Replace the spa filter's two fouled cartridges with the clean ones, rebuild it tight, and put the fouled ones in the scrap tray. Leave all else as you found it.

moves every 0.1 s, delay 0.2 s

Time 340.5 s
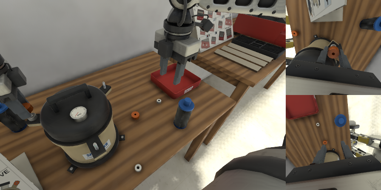C545 R520569334500600500558500419048e590517315 L419578310500600500448500585035e391510245

L511506464500516500500
L514519457499520500500
L515531455499522500500
L516538456499523500500
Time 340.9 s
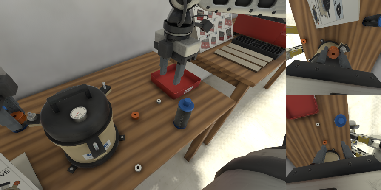C545 R520569334500600500558500419048e590517315 L422577298500600501465499594035e387507238

L516543459500524499500e491515489
L516545461500524499500
L517546463499523500500
L517547465500523500500
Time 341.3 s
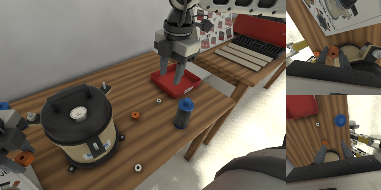C545 R520569334500600500558500419048e590517315 L429594280500600500499500600035e382513231

L516548467500523500500e496534505
L515547470500522500500e495543502
Re500500500 L511540478500517500500e498541500
L506532487500511500500
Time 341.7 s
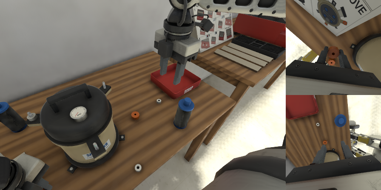C545 R520569334500600500558500419048e590517315 L435611266500600500529500596035e380524233

L502523495500505500500
L501515499
L500507500
hold
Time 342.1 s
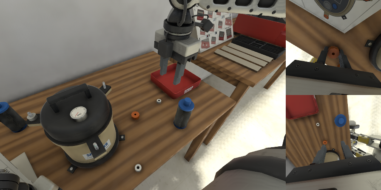C545 R520569334500600500558500419048e590517315 L438627260500600500546500589035e380537233

hold
L500501500500500500513
hold
hold
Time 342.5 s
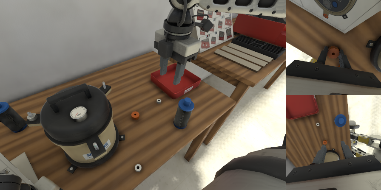C545 R520569334500600500558500419048e590517315 L438628260500600500546500589035e380538234

hold
L499493501
L499481501
L497471505
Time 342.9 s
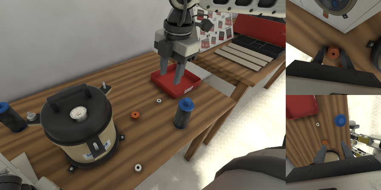C545 R520569334500600500558500419048e590517315 L438628260500600500546500589048e380538234

L492467513
L486463522499501500500e498473493
L481457529499502500500e499468493
L479454533500503500500
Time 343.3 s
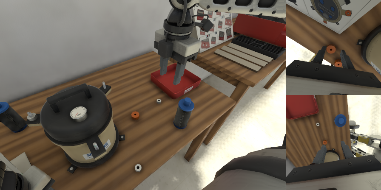C545 R520569334500600500558500419048e590517315 L436615264500600500546500589048e379532231

L478453534500503500500
L479455535500502500500
L480455537500502500500
L481457540500503500500
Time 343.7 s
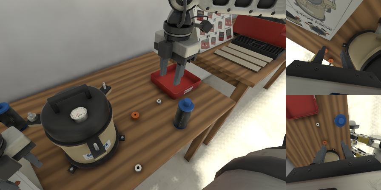C545 R520569334500600500558500419048e590518315 L427596278500600500550500587048e379521228

L482460543500503500500
L486468543e514487523
L492479542500501501500e516490526
L497493536e515499527
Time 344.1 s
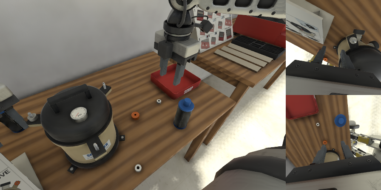C545 R520569334500600500558500419048e590518315 L419578295501600500553500585048e382514232

L502507529e512504523
L503518519
L502526509
L500527502
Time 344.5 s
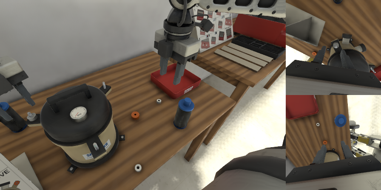C545 R520569334500600500558500419048e590518315 L419576309500600499553501585048e388512243

L499521500
L500512500
hold
hold
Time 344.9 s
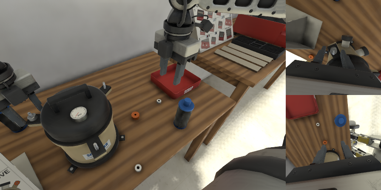C545 R520569334500600500558500419048e590517315 L419586311500600500553501585048e389517247

L500500500
hold
L500500500500500500460
L500500500500500500460
